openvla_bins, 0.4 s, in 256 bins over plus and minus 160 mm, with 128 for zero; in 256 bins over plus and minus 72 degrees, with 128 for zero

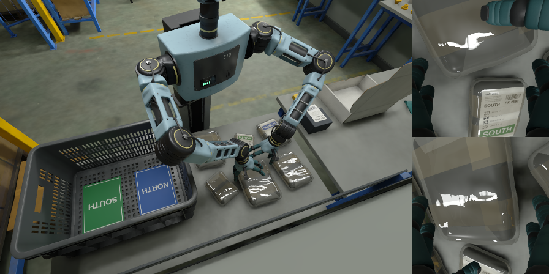R 205 175 931, 35 60 72, -94 24 26, 112, tips 19 -67 131, 19 67 131, -19 67 131, -19 -67 131. L 271 106 987, -31 62 72, -95 -19 -25, 112, tips 19 66 131, 19 -67 131, -19 -67 131, -19 67 131. Base. Camera 966, 2 -54 -84

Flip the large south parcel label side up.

141 131 140 128 129 128 255 128 128 128 128 128 128 128 128 128 128 128 128 115 137 135 128 128 128 255 128 128 128 128 128 128 128 128 128 128 128 128 128 128 128
